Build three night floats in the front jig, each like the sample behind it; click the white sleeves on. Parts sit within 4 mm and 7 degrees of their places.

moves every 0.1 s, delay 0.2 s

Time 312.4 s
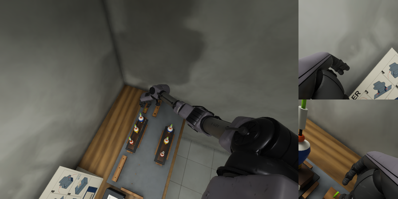C560 R492726366495599488403497522008t515530625i522562626m505543574r489540566l473538559e555643307 L391648208500600500581500441096t515512623i526395624m505394625r484394622l460398603e460646148 E446560

R500504497
R499509493
R499515494
R499517498
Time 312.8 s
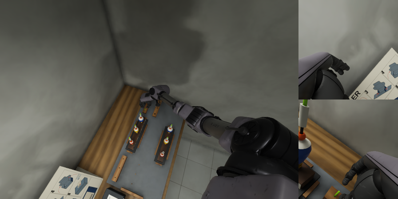C560 R492728365495599488403497523008t515530625i522562626m505543574r489540566l473538559e554644306 L391648208500600500581500441096t515512623i526395624m505394625r484394622l460398603e460646148 E446560

R500511501
hold
hold
Rt500503500i500498500
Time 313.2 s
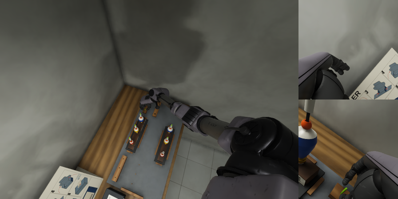C560 R492733365495599488403497523008t515530625i522562626m505543574r489540566l473538559e550643307 L391648208500600500581500441096t515512623i526395624m505394625r484394622l460398603e460646148 E446560

Rt500506500i499494500
hold
Rt500505500i499494500
Rt500505500i499494500
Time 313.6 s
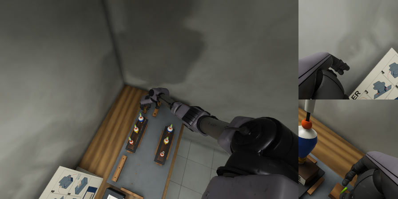C560 R492733365495599488403497523003t515533625i521559626m505543574r489540566l473538559e550643307 L391648208500600500581500441096t515512623i526395624m505394625r484394622l460398603e460646148 E446560

Rt500505500i499494500
Rt500505500i499495499
R500501500t501503499i500495498
R500501500t501504498i500494498m500500498r500500498l500500499
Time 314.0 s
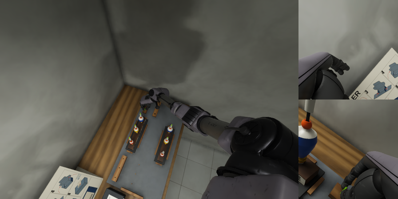C560 R492733365495599488403497523000t515538625i521554627m505543574r489540566l473538559e550643307 L391648208500600500581500441096t515512623i526395624m505394625r484394622l460398603e460646148 E446560

Ri500495498m500500497r500500497l500500498
hold
Rm500500497r500500498l500500498
hold
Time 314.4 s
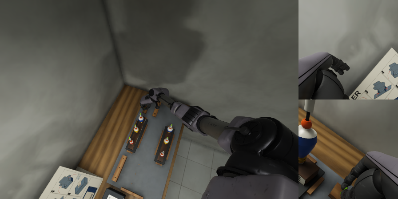C560 R492733365495599488403497523000t515538624i521552626m505543572r489540564l473538558e550643307 L391648208500600500581500441096t515512623i526395624m505394625r484394622l460398603e460646148 E446560

hold
hold
hold
R500498500
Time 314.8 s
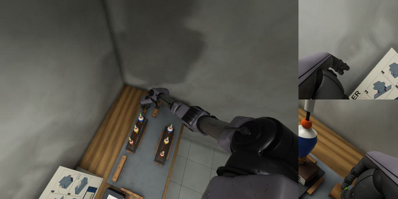C560 R492733365495599488403497523000t515538624i521552626m505543570r489540562l473538557e550643307 L391648208500600500581500441096t515512623i526395624m505394625r484394622l460398603e460646148 E446560

R500488500
R500477500500499500500
R501466498500498500500
R502458495500496500500
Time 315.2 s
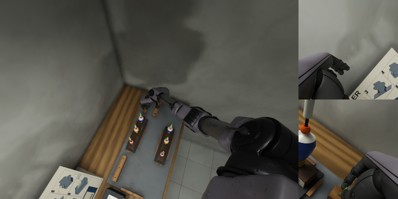C560 R492730365495599488403497522000t514538624i521552626m505543570r489540562l473538557e552643306 L391648208500600500581500441096t515512623i526395624m505394625r484394622l460398603e460646148 E446560

R505454487499493501500
R507453479499490501500
R510458469498487501500
R512464461498484501500
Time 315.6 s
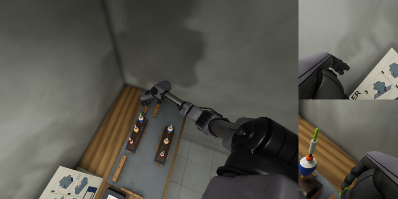C560 R493712361495599488401497515000t514538624i521552626m505543570r489540562l473538557e566644304 L391648208500600500581500441096t515512623i526395624m505394625r484394622l460398603e460646148 E446560

R514473457498483501500
R515479453498482501500
R516484452497481501500
R516487452497481501500
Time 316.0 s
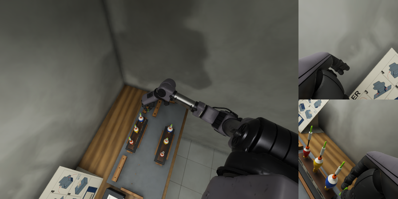C560 R499697344497599487400496492000t514538624i521552626m505543570r489540562l473538557e582641302 L391648208500600500581500441096t515512623i526395624m505394625r484394622l460398603e460646148 E446560

R515489453498481501500
R515491452498481501500
R515493452498481501500
R516494452497481501500
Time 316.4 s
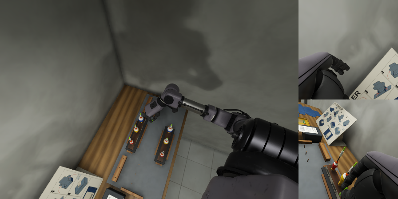C560 R505692323500599485406495465000t514538624i521552626m505543570r489540562l473538557e593638299 L391648208500600500581500441096t515512623i526395624m505394625r484394622l460398603e460646148 E446560

R516495452497481501500
R515496453498481501500
R514496453498481501500
R513497456498483501500
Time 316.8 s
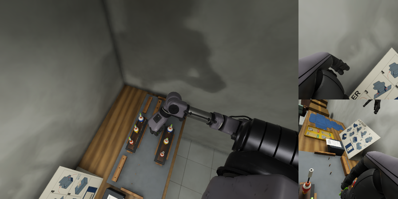C560 R512689303503598483420492441000t514538624i521552626m505543570r489540562l473538557e599638292 L391648208500600500581500441096t515512623i526395624m505394625r484394622l460398603e460646148 E446560

R510499467498487500500
R508500477499491500500
R504499487499494500500
R503500492499496500500
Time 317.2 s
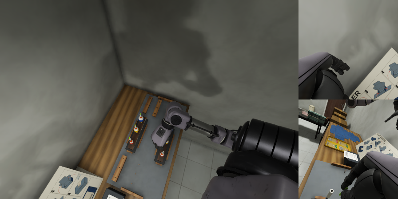C560 R517688286506598482434490425000t514538624i521552626m505543570r489540562l473538557e599643278 L391648208500600500581500441096t515512623i526395624m505394625r484394622l460398603e460646148 E446560

R501500495
R501500496500499500500
hold
R500500499
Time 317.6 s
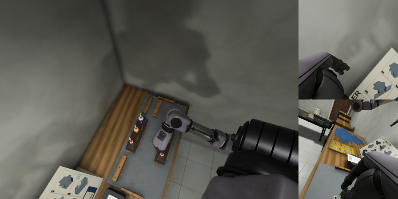C560 R518687283506598482438490422000t514538624i521552626m505543570r489540562l473538557e598644273 L391648208500600500581500441096t515512623i526395624m505394625r484394622l460398603e460646148 E446560

hold
hold
R500504500
R500507499
R500509499
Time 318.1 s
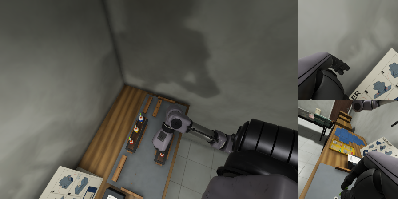C560 R518687282506598482439490422000t514538624i521552626m505543570r489540562l473538557e597644272 L391648208500600500581500441096t515512623i526395624m505394625r484394622l460398603e460646148 E446560

R500508500
R500506500
R500505500
R500505500
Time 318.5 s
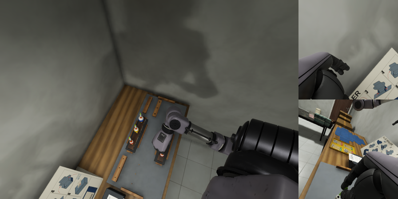C560 R518691282506598482439490422000t514538624i521552626m505543570r489540562l473538557e596645270 L391648208500600500581500441096t515512623i526395624m505394625r484394622l460398603e460646148 E446560

R500503500
R500502500
hold
R500500500
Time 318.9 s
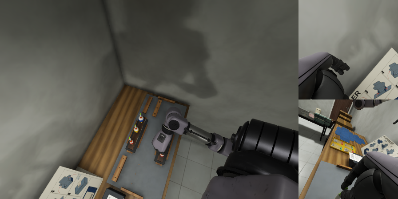C560 R518693282506598482438490422000t514538624i521552626m505543570r489540562l473538557e595646269 L391648208500600500581500441096t515512623i526395624m505394625r484394622l460398603e460646148 E446560

hold
R500500500
R500504501
R499507502
R498506504
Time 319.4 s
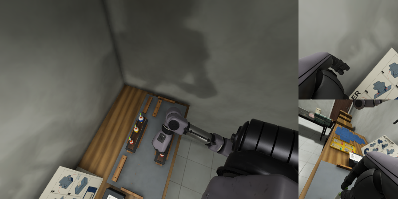C560 R518693282506598482439490422000t514538624i521552626m505543570r489540562l473538557e595646269 L391648208500600500581500441096t515512623i526395624m505394625r484394622l460398603e460646148 E446560

R498504506
R499502505
hold
R501500498
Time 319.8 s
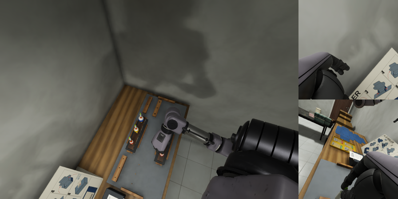C560 R518695284506598482438490422000t514538624i521552626m505543570r489540562l473538557e594646270 L391648208500600500581500441096t515512623i526395624m505394625r484394622l460398603e460646148 E446560

R501500496
R502500495
R502500496
hold
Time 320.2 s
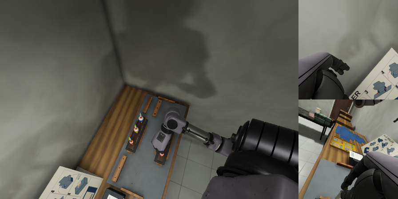C560 R518696283506598482438490422000t514538624i521552626m505543570r489540562l473538557e594646269 L391648208500600500581500441096t515512623i526395624m505394625r484394622l460398603e460646148 E446560

hold
hold
R501500499
hold
R501500499
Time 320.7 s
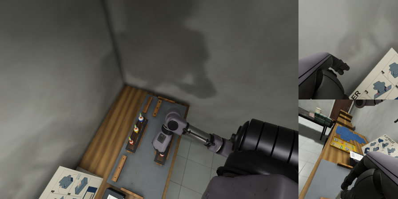C560 R519696283506598482439490422000t514538624i521552626m505543570r489540562l473538557e595646268 L391648208500600500581500441096t515512623i526395624m505394625r484394622l460398603e460646148 E446560

Ri500497499l500501499
Rt501501500i500499500l500500499
Rt500499500i500501500l500499500
Rl500499501
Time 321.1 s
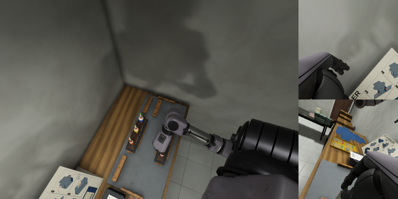C560 R519696282506598482439490422000t514538624i521552626m505543570r489540562l473538556e595646268 L391648208500600500581500441096t515512623i526395624m505394625r484394622l460398603e460646148 E446560

Rt500499500i500501500
Rt500499500i500501500
Rt500497500i500503500
Rt500494500i501507500m500500501r500500501l500500501
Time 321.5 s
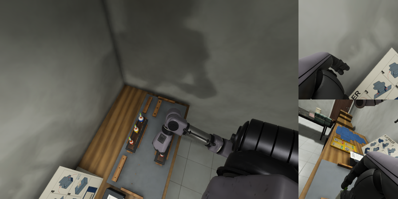C560 R519696282506598482439490422000t514537624i521554626m505543570r489540562l473537557e595646268 L391648208500600500581500441096t515512623i526395624m505394625r484394622l460398603e460646148 E446560

Rt501495500m500500503r500500502l500500502
Rt500498500m500500504r500500503
hold
Rt500501500r500500502l500500501
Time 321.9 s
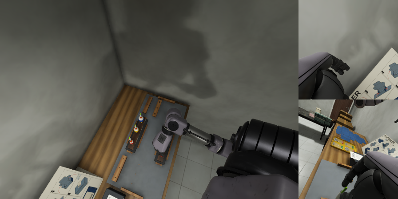C560 R519696282506598482439490422004t515532624i522559626m505543571r489540563l473537558e595646268 L391648208500600500581500441096t515512623i526395624m505394625r484394622l460398603e460646148 E446560

hold
hold
R500487500
R500476501
R504478509
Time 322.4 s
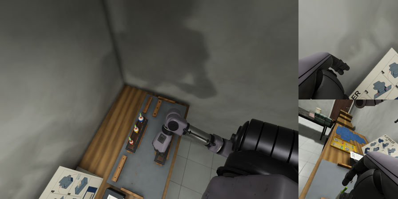C560 R519695282506598482438490422005t515532624i522561626m505543574r489540566l473537559e595646268 L391648208500600500581500441096t515512623i526395624m505394625r484394622l460398603e460646148 E446560

R507484518
R512487530
R515488539
R517489543
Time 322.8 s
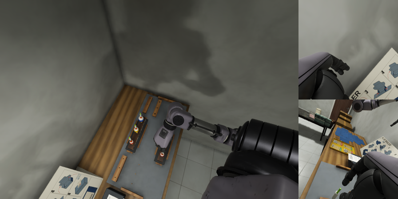C560 R521686287506598482439490422005t515532624i522561626m505543574r489540566l473537559e601641279 L391648208500600500581500441096t515512623i526395624m505394625r484394622l460398603e460646148 E446560

R517491542
R514493536
R510496526
R505499513
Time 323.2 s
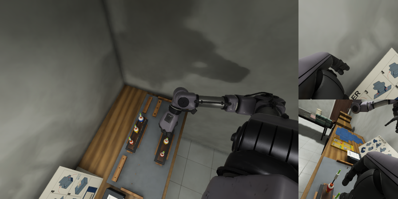C560 R528682305507598482439490422005t515532624i522561626m505543574r489540566l473537559e611618309 L391648208500600500581500441096t515512623i526395624m505394625r484394622l460398603e460646148 E446560

hold
R500500500
hold
Rt500499500
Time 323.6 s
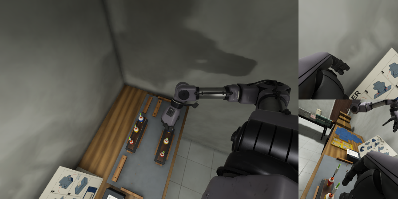C560 R530681310506598482438490422005t515532624i522561626m505543574r489540566l473537559e611608316 L391648208500600500581500441096t515512623i526395624m505394625r484394622l460398603e460646148 E446560

R498501497501498500500t500496500i500503500
R496503493502497499500
R492512488504496499500
R490521486506495500500t500499500
R490521486505496500500
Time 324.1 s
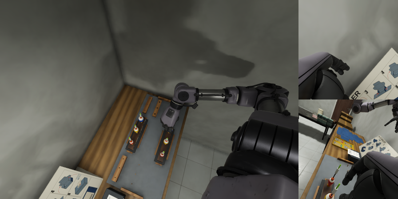C560 R529681309507598484440491420009t515530625i522563626m505543574r489540566l473537559e611612314 L391648208500600500581500441096t515512623i526395624m505394625r484394622l460398603e460646148 E446560

R492514490504497499500
R496507495503498499500
hold
R500500500
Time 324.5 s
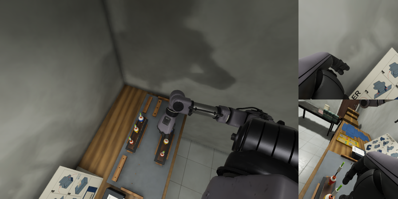C560 R525689304508599491445497417010t515529624i522564626m505543574r489540566l473537559e604632297 L391648208500600500581500441096t515512623i526395624m505394625r484394622l460398603e460646148 E446560

hold
R499500499
R499503494
R499507489
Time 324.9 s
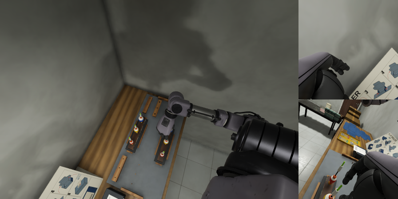C560 R525690303509599492446498416010t515528624i522564626m505543574r489540566l473537559e603634295 L391648208500600500581500441096t515512623i526395624m505394625r484394622l460398603e460646148 E446560

R500513490
R500516496
R500511499
hold
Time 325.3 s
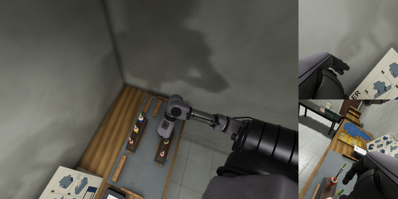C560 R525694300509599492446498416010t515528624i522564626m505543574r489540566l473537559e601639288 L391648208500600500581500441096t515512623i526395624m505394625r484394622l460398603e460646148 E446560

hold
Rt500503500i499496500
Rt500506500i499493500
hold
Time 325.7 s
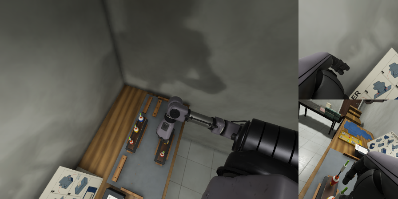C560 R525696300509599492446498416010t515528624i522564626m505543574r489540566l473537559e600639287 L391648208500600500581500441096t515512623i526395624m505394625r484394622l460398603e460646148 E446560

Rt500505500i499492499
Rt500505500i499493499
Rt500505500i499493500
Rt500505500
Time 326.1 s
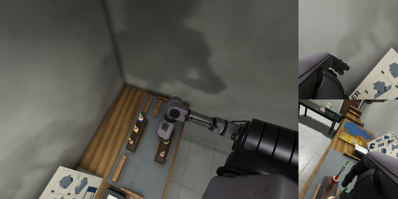C560 R525696300509599492446498416001t515534625i521557626m505543574r489540566l473537559e600639287 L391648208500600500581500441096t515512623i526395624m505394625r484394622l460398603e460646148 E446560

Rt501502499i500498499
Rt501504498i500496498m500500499r500500498l500501499
Rt501505498i500495498m500500497r500500497l500501498
Ri500494499
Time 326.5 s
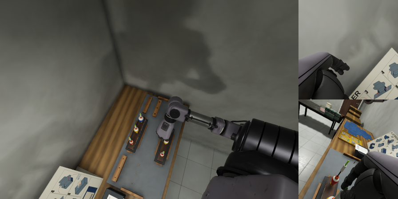C560 R525696300509599492446498416000t514537625i521552626m505543574r489540566l473537559e600639287 L391648208500600500581500441096t515512623i526395624m505394625r484394622l460398603e460646148 E446560

Rm500500497r500501498l500500498
hold
hold
R505500503
